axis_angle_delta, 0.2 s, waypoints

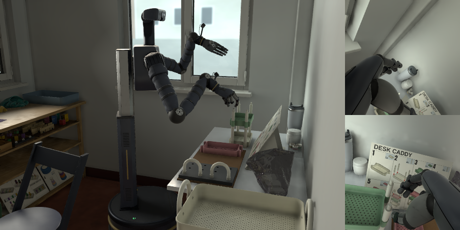R 527 -242 275, 39 15 -91, 71 -68 19, 35, tips 15 22 124, 23 72 125, 6 72 126, -10 40 66, -22 39 60. L 539 115 584, 38 -86 -33, -85 -47 25, 96, tips 15 12 123, 21 -106 124, 4 -106 125, -13 -107 122, -28 -104 102. Base. Camera -29 -2039 690, 11 96 -25, 99 -11 0

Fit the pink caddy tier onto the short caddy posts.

right position: -3.9 -0.8 -3.8; rotation: -0.94 -0.15 0.31 8.5; gripper: 3.5; thumb: -0.1 0.0 0.0; index: 0.0 0.0 0.0; middle: 0.0 0.0 0.0; ring: 0.0 0.0 0.0; little: 0.0 0.0 0.0
left position: 0.0 0.0 0.0
base: 0.0 0.0 0.0
